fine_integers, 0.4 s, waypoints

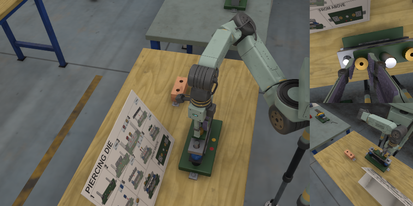R 517 111 182, 1 -1 -100, -19 -98 0, 28. Base. Camera 392 777 1048, 27 -63 -73, -95 -30 -8
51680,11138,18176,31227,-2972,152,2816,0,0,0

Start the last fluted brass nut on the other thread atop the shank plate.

51815,11184,18069,26902,-16225,158,0,-19,-15,-1
